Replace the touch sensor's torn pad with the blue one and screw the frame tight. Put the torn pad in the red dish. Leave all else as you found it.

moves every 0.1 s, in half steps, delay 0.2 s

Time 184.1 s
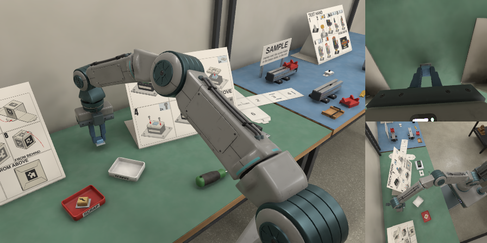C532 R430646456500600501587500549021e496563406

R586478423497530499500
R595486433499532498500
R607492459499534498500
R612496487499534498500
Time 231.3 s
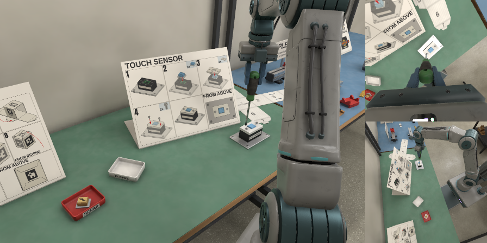C532 R557598471500600497599500510031e553519387

R499498498502388499500
R497498499500390500500
R498498501500396500500e525502499
R499498503501420502500
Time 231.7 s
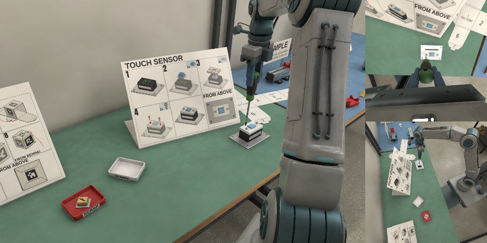C532 R557598471502600499562499578031e557519386

R500498500501446502500
R500498500500474500500
hold
hold
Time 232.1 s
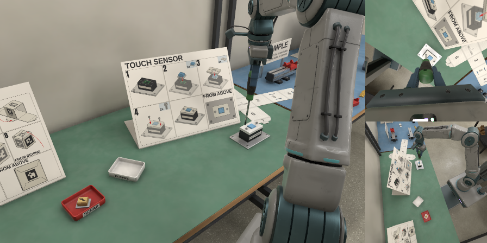C532 R557598471502600500509500600031e561519386

R499500498500500500500
hold
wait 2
R506508501500508500500
R510516501500516500500
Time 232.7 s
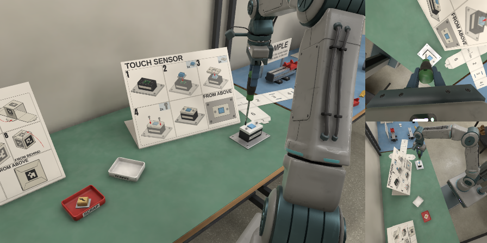C532 R557598471502600500505500600031e561519386

R509518499
R503514498
R502512499500502500500
R500512500500506500500
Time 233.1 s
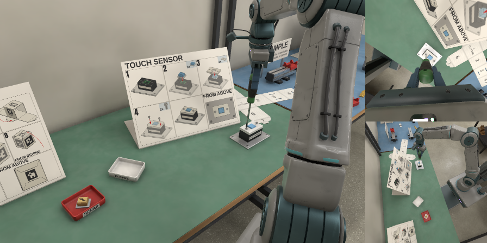C532 R558601471502600500512500599031e561519386

R500508500500524500500
R500508500500548500500
R498508501498578501500
R498508501498602501500
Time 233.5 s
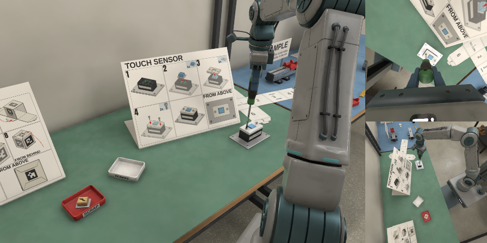C532 R558602471502600500523500597031e561519387

R498508501499612498500
R498508501499614498500
R500508500500614500500
R500508500500614500500
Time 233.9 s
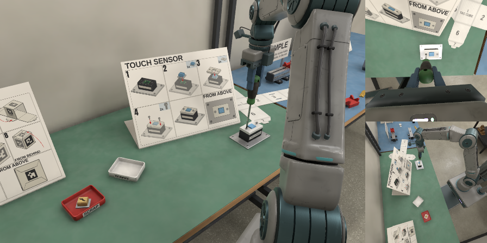C532 R558601471502600498586500551031e556520388

R500508500500614500500
R498508501500616500500e487500501
R498508501500616500500
R498508501500614500500
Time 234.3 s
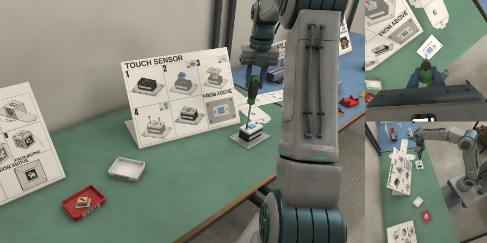C532 R558601471500600498599500484031e552519388

R498508501500614500500
R498508501500614500500
R500508500500614500500
R500508500500614500500
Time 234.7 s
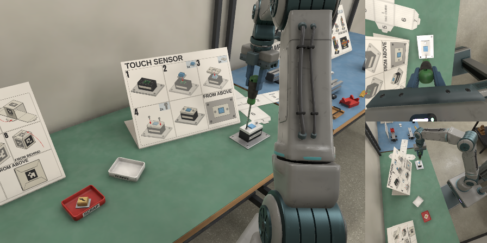C532 R558601471499600499557500418031e549519388

R498508501500616500500
R498508501500616500500
R498508501500614500500
R498508501500614500500
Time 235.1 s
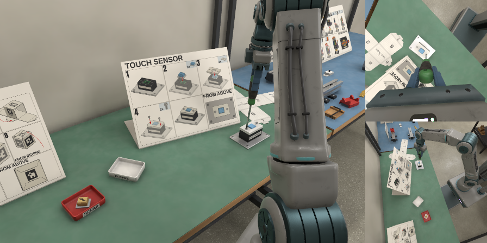C532 R558601471498600501471500404031e543519387

R498508501500614500500e479502501
R498508501500614500500
R500508500500612500500
R500508500500604500500
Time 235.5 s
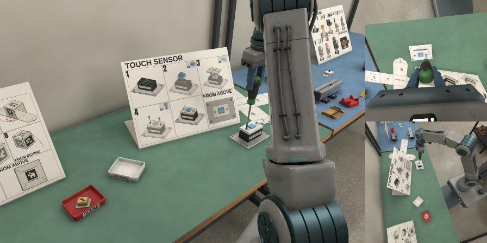C532 R558601471499600502416501445031e539519387

R498508501500580500500
R498508501500554500500
R498508501500528500500
hold
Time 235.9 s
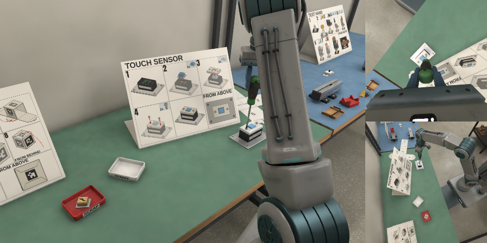C532 R558601471500600502400500506031e534520388

hold
R500498500500494500500
R500490500500484500500
R500488500500466500500
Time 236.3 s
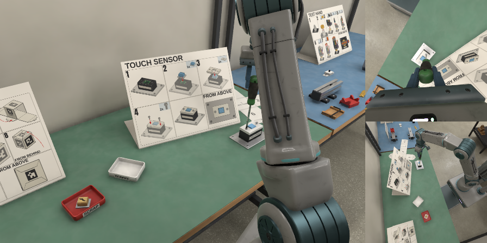C532 R558601471501600502401500514031e533521388

R500490500501446502500
R498496501501420502500
R498498501501400502500
R498498501500390500500
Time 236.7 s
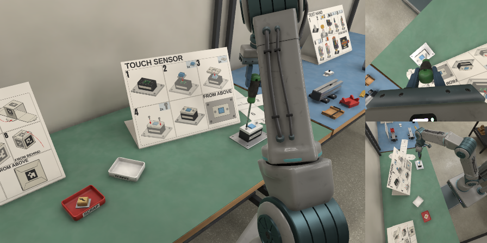C532 R558600471500600502401500485031e535520387

R498498501500386500500
R500498500501386502500
R499496498501386502500
R499496498501388502500e529498498
